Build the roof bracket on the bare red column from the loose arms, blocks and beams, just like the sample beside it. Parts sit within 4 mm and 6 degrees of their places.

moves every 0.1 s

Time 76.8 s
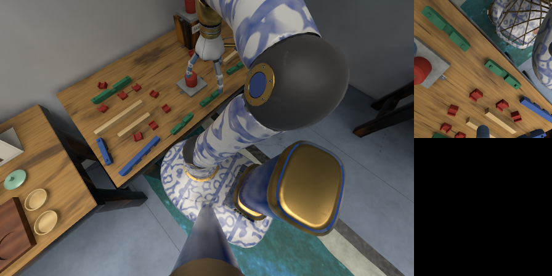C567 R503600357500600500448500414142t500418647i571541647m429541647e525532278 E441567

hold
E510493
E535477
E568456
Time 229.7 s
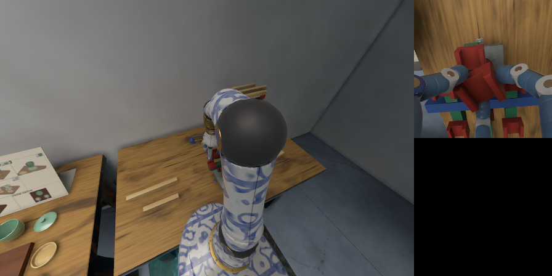C545 R507634358500600498523502597037t500473646i521512646m476514647e517535288 E476545

R563501528500517499500e487507525
R564506526501517498500
R566510524501516498500
R566512523500515499500
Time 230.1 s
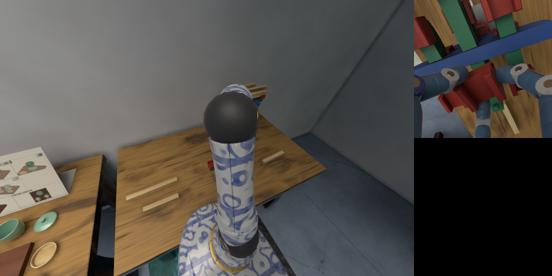C545 R537637371500600498548502588037t500473646i521512646m476514647e512538300 E476545

R561513521500514499500
R553514518501512498500
R537517512501507498500
R519518507501503499500
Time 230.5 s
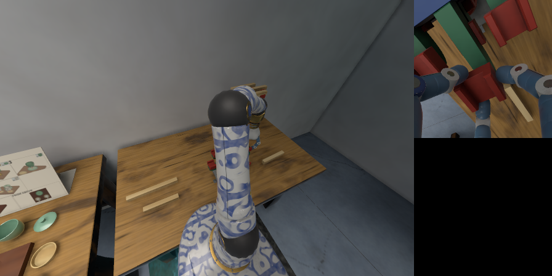C545 R555643377500600498560502580037t500473646i521512646m476514647e514545316 E476545

R507512503
hold
hold
R500500500
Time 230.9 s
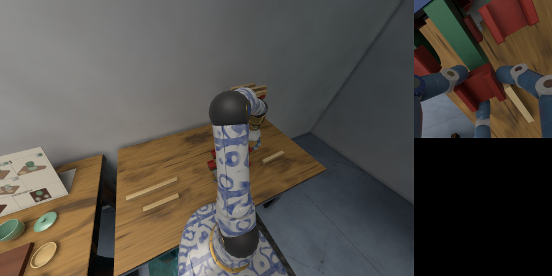C545 R556645378500600498560501580037t500473646i521512646m476514647e515547318 E476545

R500501500
R501504500501498500500
R501507500502496499500
R500507500502497499500i499500500
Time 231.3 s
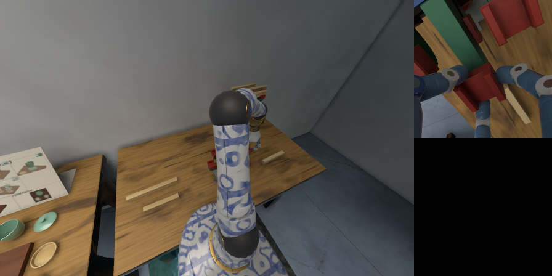C545 R557648378501600500558499582037t500473646i521512646m476514647e515547318 E476545

R500506500
R500506500
R501506500
R500504500
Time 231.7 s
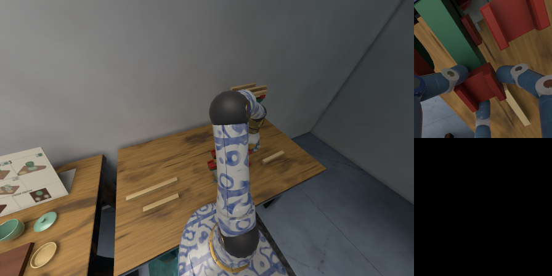C545 R557650378501600501557499582037t500473646i521512646m476514647e515547319 E476545

R500503500
hold
R500501500
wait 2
R500500500t500504499m505495498
R500499499t500501500i500499500m502498500
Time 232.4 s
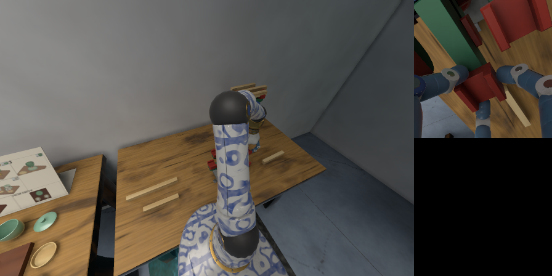C545 R557651378501600501557499582037t500474646i521513646m475514647e515547320 E476545

Rt500499500i501500500m499500500
Rt500499500i501501500m499500500
R500499500t500498500i502502500m498501500
R500497500t500498500i503502500m498501500
R500485500t500494500i507504500m495502500
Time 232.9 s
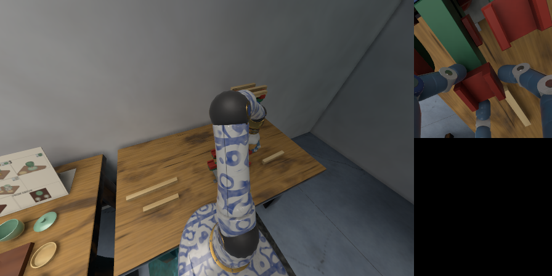C545 R557650377501600501557499582043t500471647i523514646m473516647e515547319 E476545

R497472500t500489500i511506500m491505499
R485464499500502500500t500485500i514508500m488507499
R469465498500505501500i511506500
R451477498500508501500e483491476
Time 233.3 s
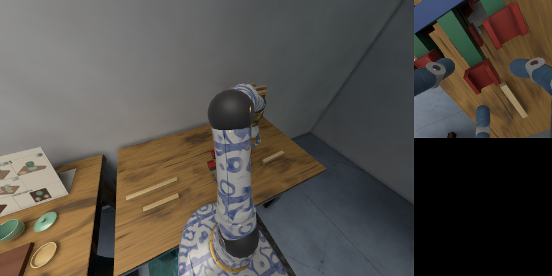C545 R552638377501600501559498581068t500458647i535520646m464521646e514542310 E476545

R439492498499511500500m498501500e479494480
R434502497499512500500e480497483
R433505496500513501500
R434507496500514501500
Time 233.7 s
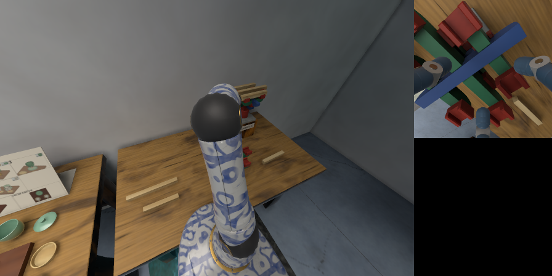C545 R523635375501600501573499568075t500454647i539523646m460523646e505540302 E476545

R435508495500514501500
R436511493500514501500
R437513489500514501500
R437515487500515501500
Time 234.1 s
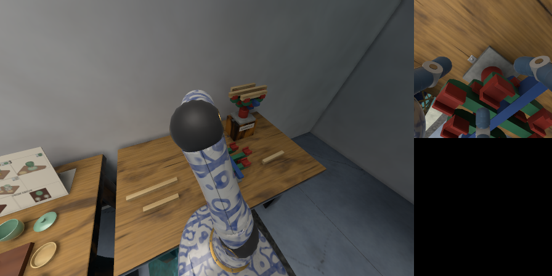C545 R499639373501600500584499554075t500454647i539523646m460523646e496542299 E476545

R438518485500515501500
R440521483500514501500e469511491
R442522481500514501500
R443524478500515501500
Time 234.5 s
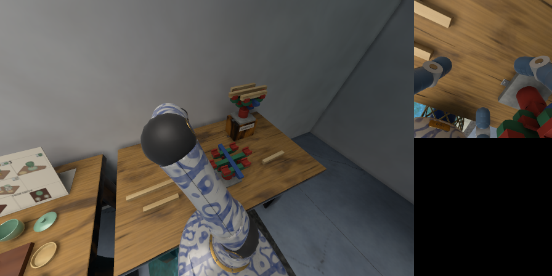C545 R470649365501600500595499532075t500454647i539523646m460523646e483547295 E476545

R446527477500514501500
R447529475501514501500
R447530474501514501500
R448530473501513501500
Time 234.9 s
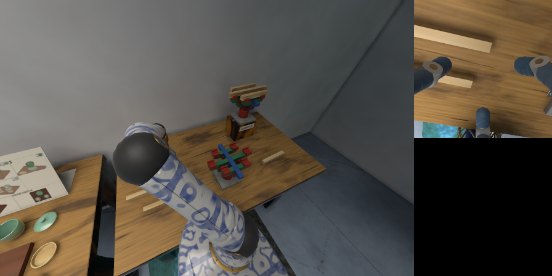C545 R447661354501600500599499511075t500454647i539523646m460523646e471554290 E476545

R449530474500512501500
R453529476500511501500
R459527480500509501500
R471523486500506501500e482520491
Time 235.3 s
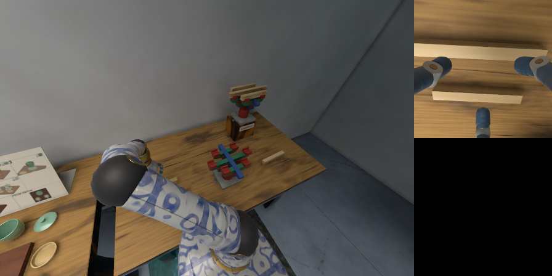C545 R430672344501600500600499497075t500454647i539523646m460523646e459565285 E476545

R483518492500504502500
R493511496
R498504499
hold
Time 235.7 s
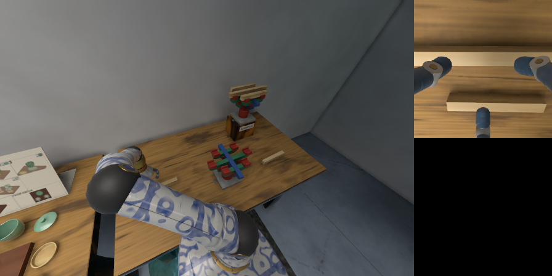C545 R423679341500600500600500491075t500454647i539523646m460523646e456569284 E476545

hold
hold
R497515504t500503500i498499500m502499500
R493530506t500508500i493496500m507496500
R494533505501501500500t500512500i490494500m510494500
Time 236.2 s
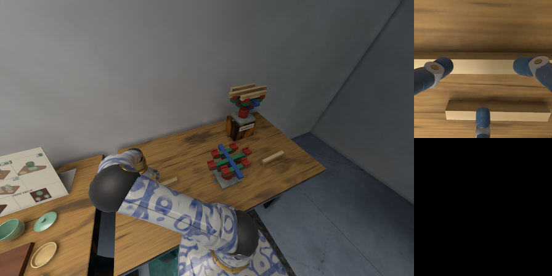C545 R422683342500600500600500492073t500456647i538522646m461522646e453573286 E476545

R498527502t500512500i490494500m510494500
R501522500500500500500t500512500i490494500m510494500
R501517500t500512500i490494500m510494500
R500510500t500505500i490494500m510494500
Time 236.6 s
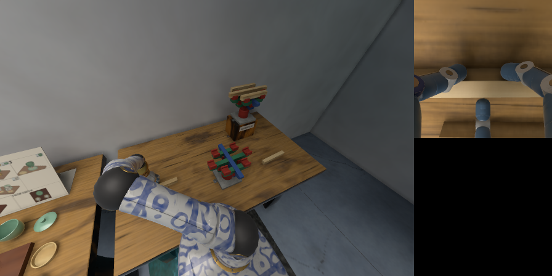C545 R421695342500600500600500491040t500473647i525514647m475514647e450579288 E476545

Rt500505500i496498500m504498500
Rt500502500i498499500m501500500
Rt500504499i497499499m504497498
Ri496499498
Rt500504499i496498499m506496498
hold
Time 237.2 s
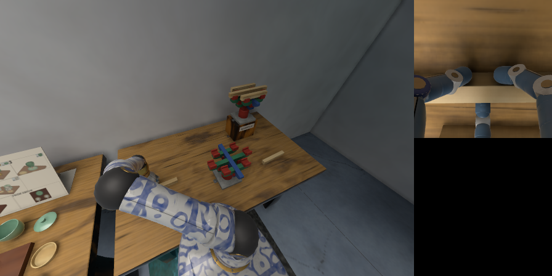C545 R421696342500600500600500491030t500478647i519510646m478513647e450580289 E476545

Rt500503499i497500499
R500497500
R500486500
R503472500
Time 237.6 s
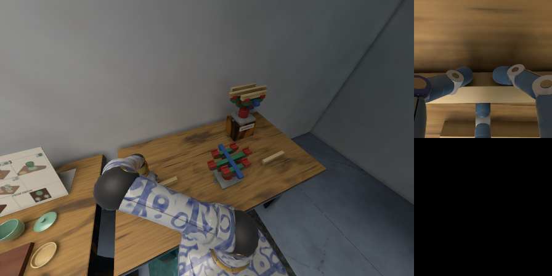C545 R421692342500600500600500491030t500478646i519510646m478513647e451578288 E476545

R513458502
R526449505
R537448508i497502500
R543452510e529466494
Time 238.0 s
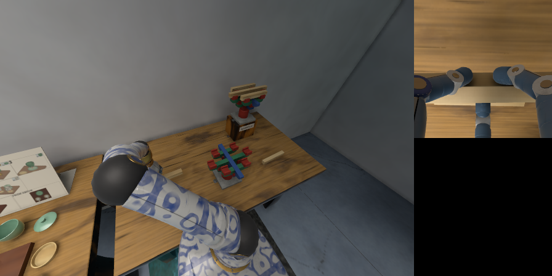C545 R433671345499600500600501491030t500479646i519511646m478513647e460564286 E476545

R547455510e530469495
R549456510500501499500
R549457511i497498499
R549458511
